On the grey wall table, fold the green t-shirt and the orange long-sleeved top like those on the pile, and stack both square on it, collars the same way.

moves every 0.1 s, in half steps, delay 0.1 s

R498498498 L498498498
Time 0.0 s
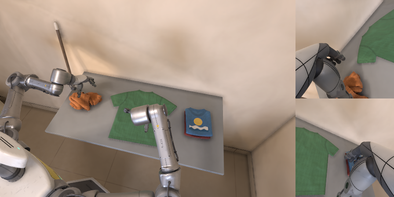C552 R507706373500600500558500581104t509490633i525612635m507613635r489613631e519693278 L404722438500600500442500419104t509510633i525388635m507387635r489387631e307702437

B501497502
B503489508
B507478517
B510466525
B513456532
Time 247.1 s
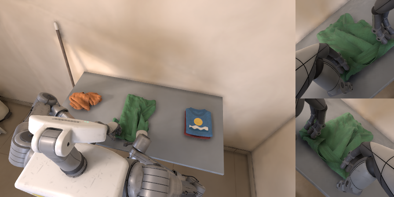C552 R488766367492599490505510599032t515527634i525575635m506575635r489575631e556745296 L452766379502599488461489409032t515474635i525425635m507425635r489425631e360702397

R500470504480502501500 L502470502484500507500
R503458518478500501500i500501500 L505458518479500509500t500501500i500499500m500499500e508438529
R503454522476500501500 L507456522477500511500e508428533
R512458527482498499500 L502458528484502507500
R528466540494496498500 L496466542496504504500
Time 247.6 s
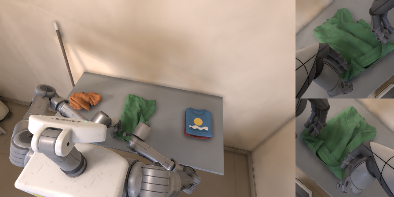C552 R488757369492596472506529596034t514526634i525576635m506576635r489576631e553744309 L453757381495596471462471412034t514474635i525424635m507424635r489424631e362692402

R539472548504494496500t500499500i500501500m500501500r500501500 L489472555506504500500i500499500r500499500
R543476553508494496500 L489476559510506501500
R545478555508496496500 L488476561510506501500
R547478555508496496500 L488478561508506500500
R545476555510494497500 L488478561508506498500t500501500m500499500e480464499
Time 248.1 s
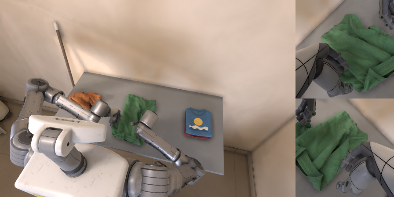C552 R499751383496597474502526597035t514525634i525577636m506577636r489577631e558737318 L450751397493597476458475413035t514475635i525423635m507424635r489423631e357681403

R545476553510494495500 L488476561510504499500e484466499
R543476553508494494500 L489476559510504499500e486466499
R543478553508494496500 L489476559510506501500e482474497
R543478557508496498500 L490478564508506500500e486478497
R541480560508496498500 L494480570506504498500e492476500
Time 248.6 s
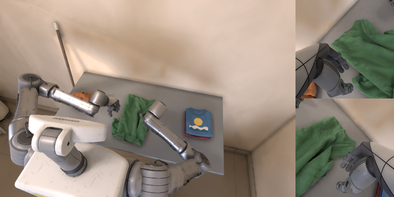C552 R512745400500598482497518598035t514525634i525577636m506577636r489577631e566728323 L447745415492598484453482413036t514475635i525423635m507423635r489423631e351671403

R536482564506496498500 L498482574506504496500e498474502
R534482566506496500500 L498482574506504496500e500478502
R536480566506496500500 L498480574504506496500e502482502
R536480564506496500500 L498480574504506496500
R536482564506496500500 L498480576506504496500
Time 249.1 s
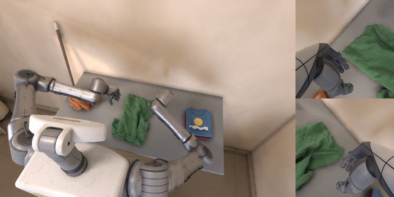C552 R521741416501599486493515599035t514525634i525577636m506577636r489577631e567723330 L446741434493599488449486415036t514475635i525423635m507423635r489423631e350666403

R536482566508496500500 L498482574506504498500
R534480566508494500500 L500482574504504498500
R534480566506494500500 L500480574504504496500
R527486550 L499484558506504496500
R513492523504500498500 L498490528504502498500
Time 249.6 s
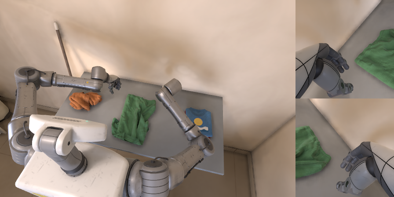C552 R531736435501599490488510599035t514525634i525577636m506577636r489577631e567714340 L446736455495600492445491417036t514475635i525423635m507423635r489423631e353663404

hold
R498498494502500500500
hold
hold
R487516511502502500500
